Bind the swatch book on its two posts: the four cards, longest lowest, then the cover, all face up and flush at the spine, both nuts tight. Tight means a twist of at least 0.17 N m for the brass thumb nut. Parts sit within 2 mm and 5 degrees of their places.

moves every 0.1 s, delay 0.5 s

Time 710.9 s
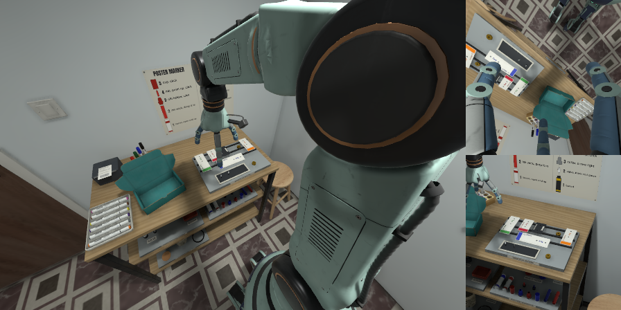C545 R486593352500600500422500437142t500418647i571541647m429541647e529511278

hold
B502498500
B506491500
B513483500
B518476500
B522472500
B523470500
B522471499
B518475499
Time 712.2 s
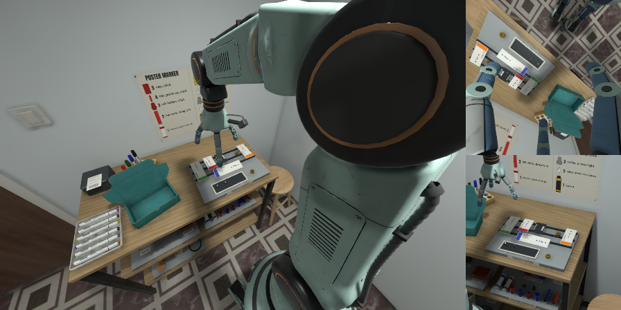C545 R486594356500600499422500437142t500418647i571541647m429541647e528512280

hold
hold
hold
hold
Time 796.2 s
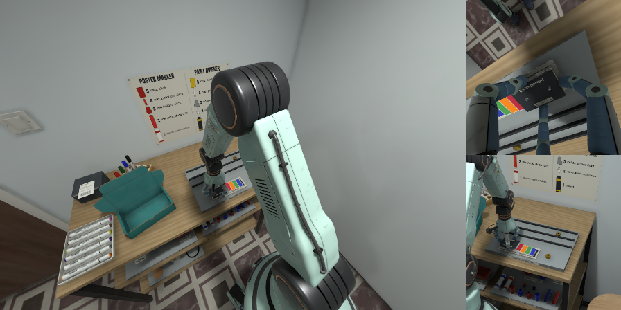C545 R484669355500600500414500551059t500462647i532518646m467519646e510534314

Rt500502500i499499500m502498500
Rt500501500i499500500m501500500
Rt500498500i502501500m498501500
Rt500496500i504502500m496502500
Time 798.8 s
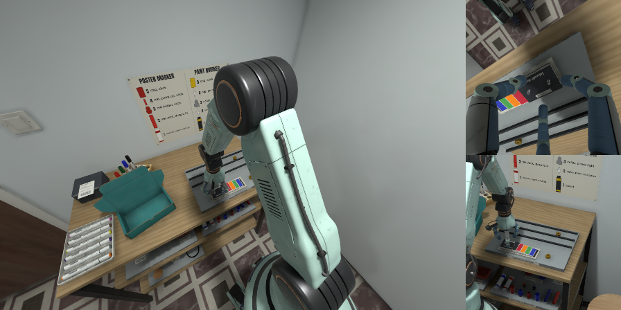C545 R484664355500600500414500551059t500463647i533519646m467519647e512531311

R520501548500464499500t500499500i499499500m500499500
R521502551500461500500t500496502m496502502
R521503551500461500500i507504503
R521503550501461499500
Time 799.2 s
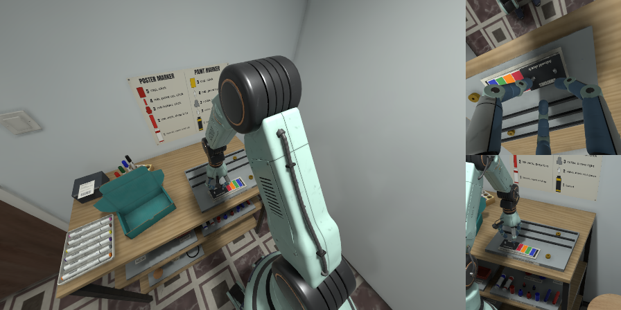C545 R487661362500600500406500534041t500472647i525515646m475514647e514531313

R520504550501461499500
R519504547501464500500
R517507540501469500500
R513509532501475500500
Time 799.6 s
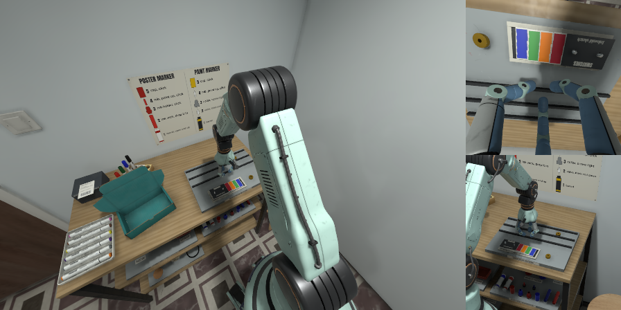C545 R495661382500600499402500482030t500475646i519511645m480511645e517538324

R508510521501483500500
R505511513501490499500
R502510507501495499500
R501509502
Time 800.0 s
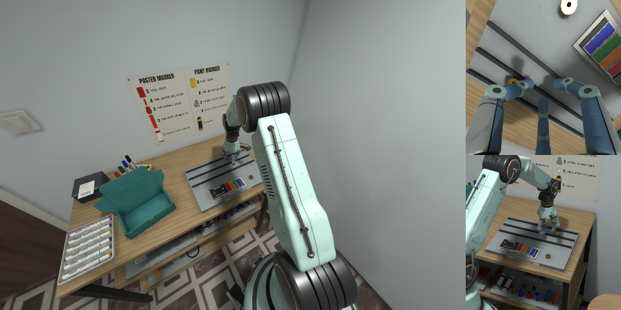C545 R504663403500600499426500433037t500474647i523513646m477513646e521549336

R500505500
R500502500
hold
R500501500
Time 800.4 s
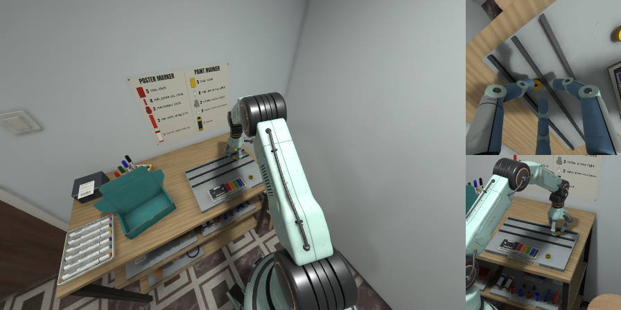C545 R508667414501600500447500415037t500474647i523513646m477513646e523557342

hold
hold
hold
hold
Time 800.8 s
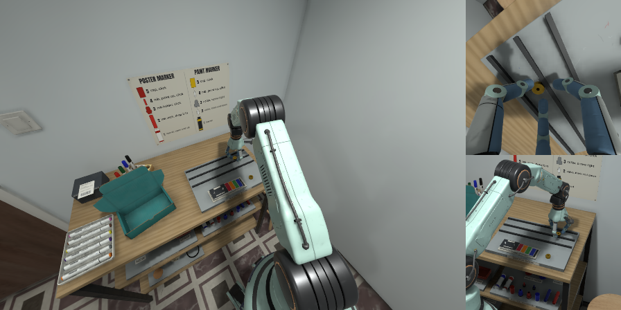C545 R508670414501600500449501414037t500474647i523513646m477513646e523559343

R500501500
R499504500500500501500
R499507500
R500508500500500501500
R500507501
R500504501
R500502500
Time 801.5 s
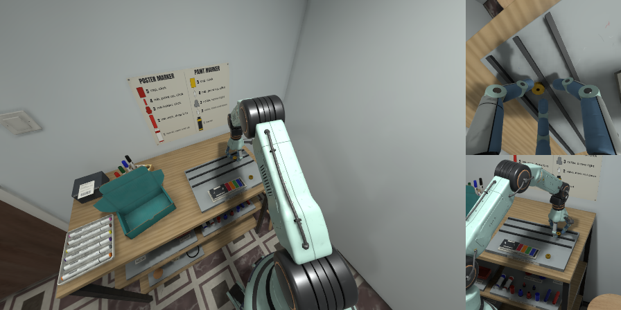C545 R508670414501600500449501414037t500474647i523513646m477513646e523559343

hold
hold
hold
Rt500506500i496498500m504498500
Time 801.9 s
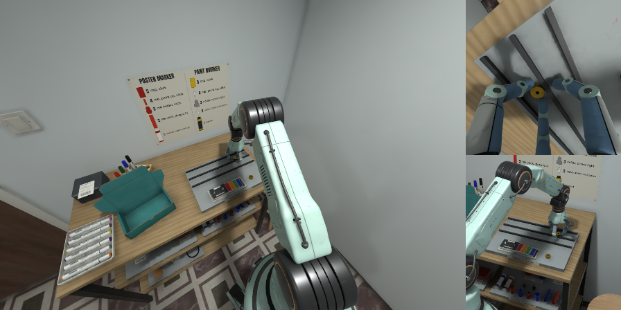C545 R508674414500600500449500414037t500474647i523513646m477513646e523561344

hold
Rt500506500i496498500m504498500
Rt500501500i500499500m501500500
Rt500504498i496498498m505497498
Rt500507496i493496496m509494495
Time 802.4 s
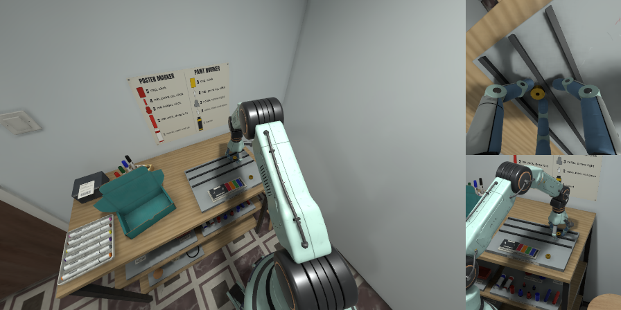C545 R508674414500600500449500414037t500474647i523513646m477513647e523561344

Rt500509496i491495496m511493495
hold
Rm509492495
R500500500
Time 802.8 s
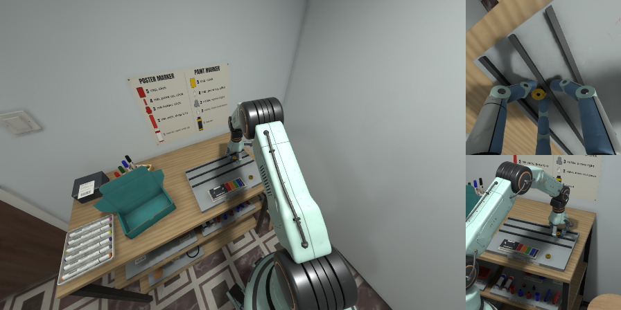C545 R508674414500600500449500414029t500478647i519511646m480512647e523561344

Rm509491495
Rm508491496
hold
hold
